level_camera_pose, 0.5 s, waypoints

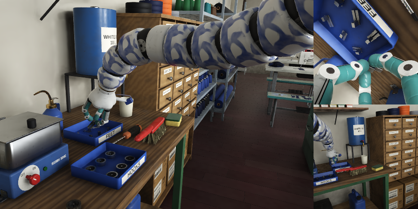R -210 311 852, -36 85 39, -30 29 -91, 6, tips 0 -3 144, 14 6 146, -13 6 146. Camera 412, 1 28 96, 100 -4 0
R448578463464585539470529409006t500500500i500500500m500500500

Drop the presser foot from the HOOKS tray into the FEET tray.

R437582481453572550468539414000t500505497i486496494m513495493
